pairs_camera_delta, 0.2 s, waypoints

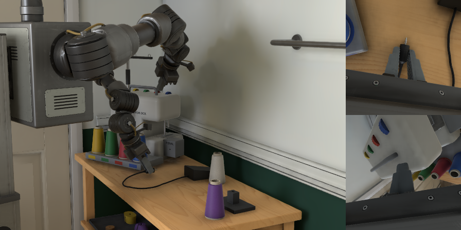R -50 -110 2037, -31 63 71, 34 77 -54, 0. L -88 199 1886, 44 81 38, 46 16 -87, 16. Base. Camera 544, 0 -99 -17

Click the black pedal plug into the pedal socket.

R: position x=-3 y=+12 z=+9 grip=+1 | L: position x=+7 y=-25 z=+8 rotation rx=+3.5 ry=-6.3 rz=+1.5 grip=-15 | base forward=+0 left=+0 turn_left=-0.1
